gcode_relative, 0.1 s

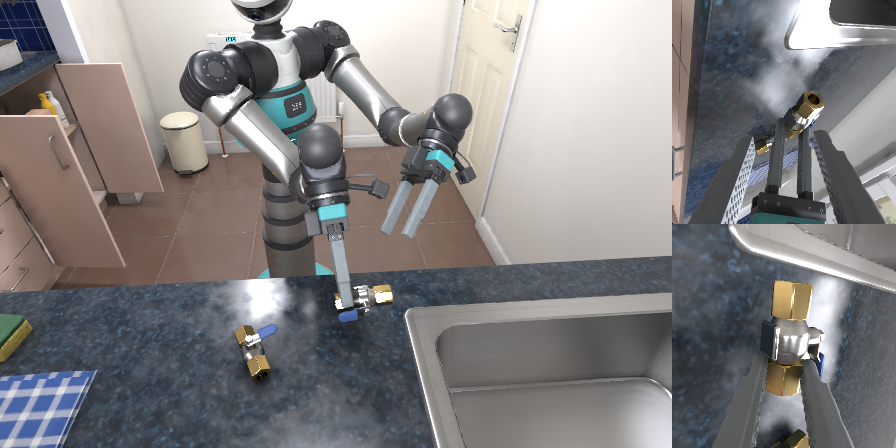R 502 -313 66, 51 -34 -79, 58 -54 61, 26. L 499 -176 113, 12 -81 -57, 85 -21 48, 48. Camera 774 -629 523, -53 59 -61, 75 66 -2

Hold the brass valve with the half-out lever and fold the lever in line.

T1 G91 G1 X3.3 Y5.4 Z0.3 A-2.0 B-1.0 C3.3 S0.0
T2 G91 G1 X3.1 Y3.2 Z-1.3 A0.2 B1.8 C2.0 S48.1
